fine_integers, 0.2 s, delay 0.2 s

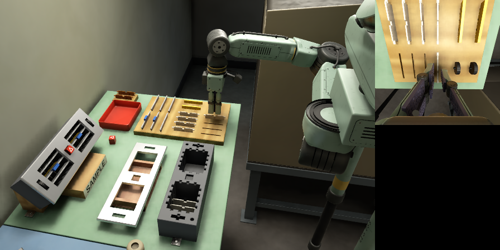R 542 -295 50, 0 1 -100, 0 -100 -1, 14. Base. Camera 428 666 706, 18 -78 -61, -98 -21 -2
54183,-29493,4973,-31320,36,-30,1400,0,0,0

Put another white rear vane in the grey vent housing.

54217,-29505,4460,-31380,30,-53,1401,-11,4,-1
